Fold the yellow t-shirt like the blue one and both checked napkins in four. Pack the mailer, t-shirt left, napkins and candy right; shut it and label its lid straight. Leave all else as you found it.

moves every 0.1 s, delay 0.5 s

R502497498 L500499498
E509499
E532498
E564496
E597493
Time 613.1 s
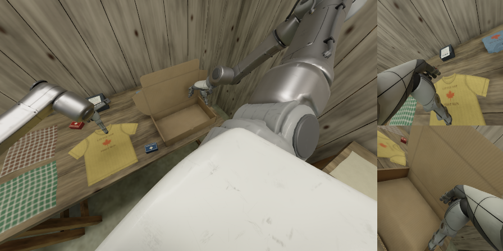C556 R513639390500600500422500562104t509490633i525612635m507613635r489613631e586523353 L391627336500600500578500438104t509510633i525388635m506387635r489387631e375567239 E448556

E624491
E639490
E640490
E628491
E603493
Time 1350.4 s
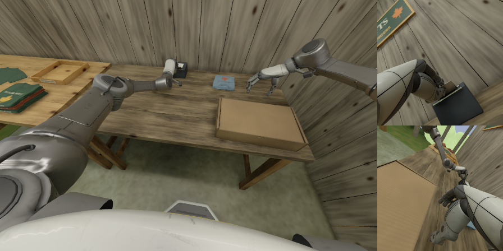C552 R590602383495600501406495533081t511502633i525600635m507600635r488600632e629546293 L477609463513553584492585448000t518455633i525443635m507443634r489453560e427569339 E509552

L500493499499500500500t498489496
L500493500499500500500t498489495m499506497
L499492500499500500500t498489495
L499492499499500500500t498489496
L499493499499500500500t498488496
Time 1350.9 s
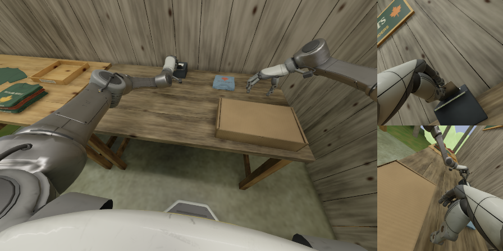C552 R590602383495600501406495533081t511502633i525600635m507600635r488600632e629546293 L477606464513554583492584446000t518455633i526443635m507442634r489453560e427566339 E509552

L500494499499500500500t498488496
L500493499499500500500t497488495
L500492498t497488495m500506497
L499492498t497488495
L499493498t497488496
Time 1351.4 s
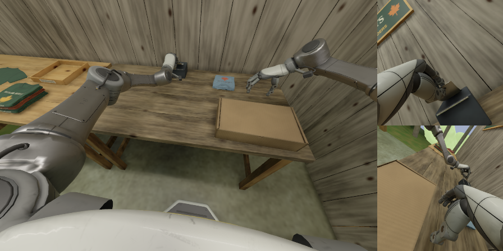C552 R590602383495600501406495533081t511502633i525600635m507600635r488600632e629546293 L477602465513556582492583444000t518455633i526443635m506443634r489453560e426563340 E509552

L499493498t497488496
L499493498t497488496
L499493498t497488495
L499493497t497489495
L499493497t497489496
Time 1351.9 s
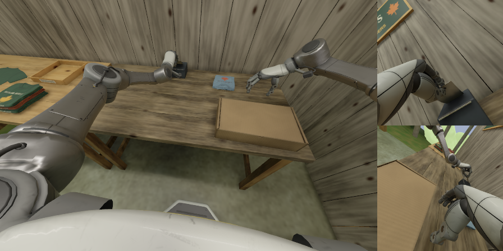C552 R590602383495600501406495533081t511502633i525600635m507600635r488600632e629546293 L477599465513557581491582443000t518455633i526443635m506443634r489453560e425561340 E509552

L500493497t497489496
L500493497t497488496
L499492497t497488495
L499493497t496488496
L499494497t496488496
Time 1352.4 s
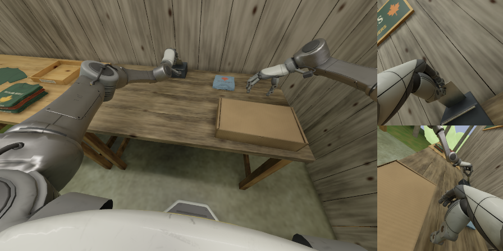C552 R590602383495600501406495533081t511502633i525600635m507600635r488600632e629546293 L477596465513557581491582443000t518455633i526443635m507443634r489453560e423559340 E509552

L499495498t496489496
L500497498t496489495
Lt496489495
Lt496489495
Ri500499500 Lt496488496m500505497
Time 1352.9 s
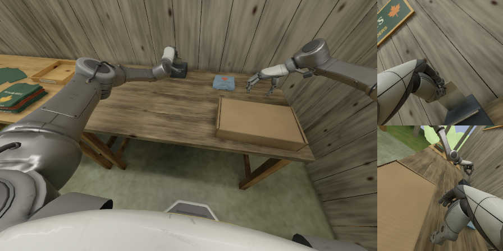C552 R590602383495600501406495533081t511502633i525600635m507600635r488600632e629546293 L477593464513557581491582443000t518455633i526443635m507443634r489453560e422557340 E509552

L499497497t496488496
Rt500501501i500499500m500499501r500499500 L499495495t496488496
Ri500499500m500499500 L499493493501500500500t496488496
Rt500502500i500499500m500498500 L498492493t496488496e499494500
Rt500504500i500498500m500499500r500499500 L498492492501500500500t496489495
